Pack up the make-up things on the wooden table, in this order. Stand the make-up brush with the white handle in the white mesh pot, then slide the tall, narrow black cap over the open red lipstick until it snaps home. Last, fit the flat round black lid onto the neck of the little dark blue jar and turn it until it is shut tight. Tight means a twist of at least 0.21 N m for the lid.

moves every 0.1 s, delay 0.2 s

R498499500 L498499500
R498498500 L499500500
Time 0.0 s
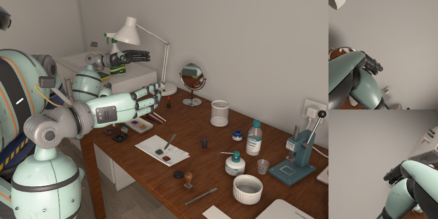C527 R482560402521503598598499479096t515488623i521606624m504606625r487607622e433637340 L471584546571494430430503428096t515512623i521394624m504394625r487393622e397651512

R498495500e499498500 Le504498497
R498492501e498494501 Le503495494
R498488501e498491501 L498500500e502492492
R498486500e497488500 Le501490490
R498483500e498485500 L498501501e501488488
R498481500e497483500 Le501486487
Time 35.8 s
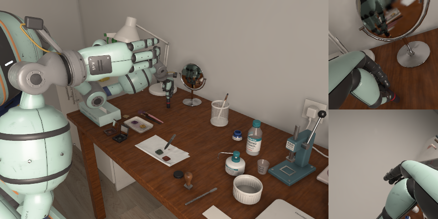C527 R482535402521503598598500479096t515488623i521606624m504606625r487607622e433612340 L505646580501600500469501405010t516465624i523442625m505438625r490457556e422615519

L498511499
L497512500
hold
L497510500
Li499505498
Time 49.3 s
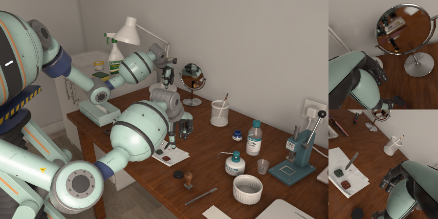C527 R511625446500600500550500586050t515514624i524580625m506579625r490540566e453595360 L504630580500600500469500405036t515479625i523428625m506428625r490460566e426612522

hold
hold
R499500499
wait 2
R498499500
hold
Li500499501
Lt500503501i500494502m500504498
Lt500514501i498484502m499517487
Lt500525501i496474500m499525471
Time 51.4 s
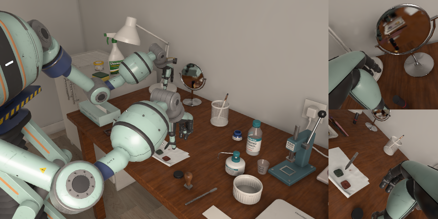C527 R511626446500600500550500586050t515514624i524580625m506579625r490540566e453595360 L505630580501600500469500405069t515511623i515398625m506457575r490460566e426612521

L511496458498498489500t500489500i500510500e505511477
L513496451497498488500t500489500i500505500
L513496449497498488500t500489500i500505500
L514497448497498488500t500495500i500507500m500500499
L514497449497498487500t501483499i502521498m500500497r500500498
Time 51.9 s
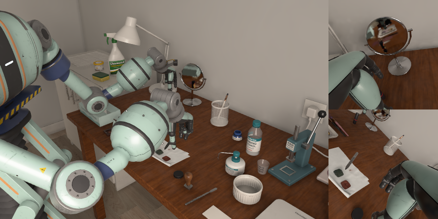C527 R511626446500600500550500586050t515514624i524580625m506579625r490540566e453595360 L511628560518598496472502404045t515496625i515414625m506457575r490460566e425618512

L515496449497498487500t500499500i500501500m501500500r500500501e504508469
L516497451496498486500t500495500i500501500m500500501r500500501e501506480
L521500455496497485500t500506500i499489501r500500501e500503490
L526503457496497484500t500503500e502501492
L531504460496497483500e505498497
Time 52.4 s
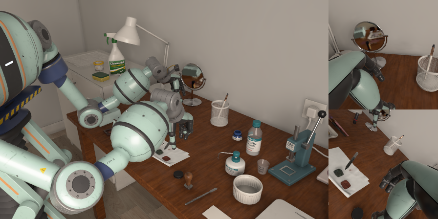C527 R511626446500600500550500586050t515514624i524580625m506579625r490540566e453595360 L520627533541591492477502403032t515486625i515422625m506457574r490460566e423625496

L534506463496497482500e509496500
L535506467496497482500e514496495
L536505471496498483500e520493493
L539504478496498486500e527489494
L540503486497498489500e533484500
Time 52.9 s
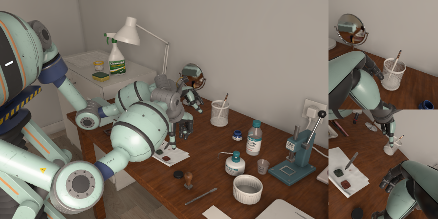C527 R511626446500600500550500586050t515514624i524580625m506579625r490540566e453595360 L540629512568573490483502401037t515489625i515417626m506457574r490460566e423625494

L539503491498499491500e535483497
L534503496499499492500e533483491
L524501497499499494500e527485490
R498499500 L514499498499499497500
L505499500
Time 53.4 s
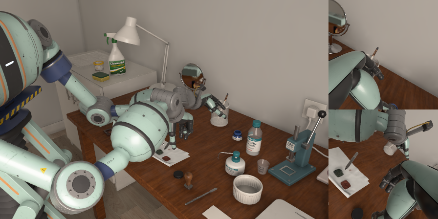C527 R511626446500600500550500586050t515514624i524580625m506579625r490540566e453595360 L561631506580559489486500401037t515489625i515417626m506457574r490460566e435620492

L500499500500500499500
L498499501
hold
hold
hold
L498498501
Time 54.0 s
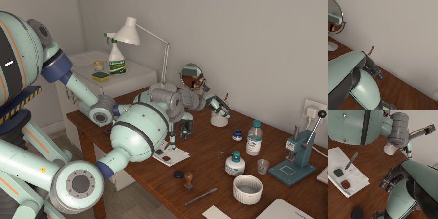C527 R511626446500600500550500586050t515514624i524580625m506579625r490540566e453595360 L564631505581557489487500401037t515489625i515417626m506457574r490460566e438618490

hold
L498498501
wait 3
R498502500 L499502500
R498509500e502506505 L499509500e510503497
R498518500e502515505 L498517500e510512497
R499524499e502521505 L498524501e509518496
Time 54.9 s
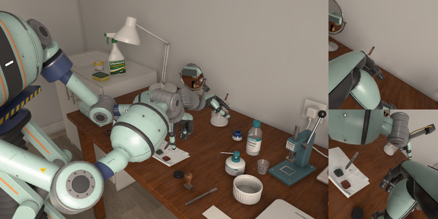C527 R511627446500600500550500586050t515514624i524580625m506579625r490540566e453595360 L564631506581557489487500401037t515489625i515417626m506457574r490460566e438618491

R499523500e502520505 L499523500e509517496
R499521500e502519505 L499521500e510516497
R498517500e503518505 L498517500e510515498
R498509500e504513505 L498509501e510512498
R498502500
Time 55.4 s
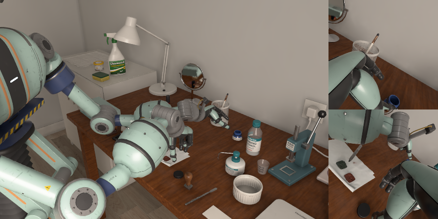C527 R511639446500600500550500586050t515514624i524580625m506579625r490540566e452606360 L564644506581557489487500401037t515489625i515417626m506457574r490460566e438629490

hold
hold
hold
hold
R498504500 L501502499
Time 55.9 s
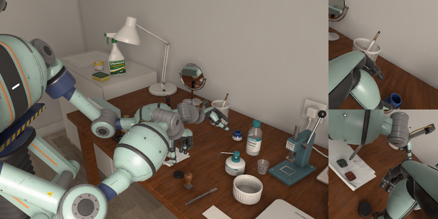C527 R511641446500600500550500586050t515514624i524580625m506579625r490540566e453610360 L564645506581557489487500401037t515489625i515417626m506457574r490460566e438633491

R498509500 L503505499
R498516501 L507510499e517488500
R497522502499499500500 L511514499e520484503
R497525502 L513515500e523483499
R497525501 L512516500
